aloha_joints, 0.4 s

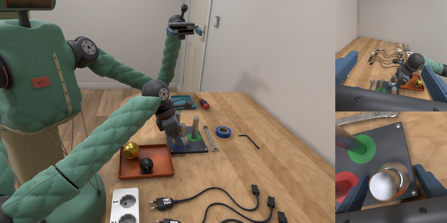R joints 65 23 -61 111 -124 93 37, 751 74 32, 36 28 -89, 60 -80 0, 79. L joints 33 48 15 130 -86 66 -6, 615 341 363, 62 -78 -7, -78 -62 -7, 110. Torso joints 470. Camera 1006 -511 481, -42 78 -46, 87 49 5
[0.579, 0.833, 0.253, 2.270, -1.497, 1.158, -0.099, 1.00, 1.139, 0.407, -1.057, 1.940, -2.157, 1.630, 0.645, 0.72, 0.470]

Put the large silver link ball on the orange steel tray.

[0.579, 0.833, 0.253, 2.270, -1.497, 1.158, -0.099, 1.00, 1.139, 0.407, -1.057, 1.939, -2.157, 1.630, 0.644, 0.37, 0.470]
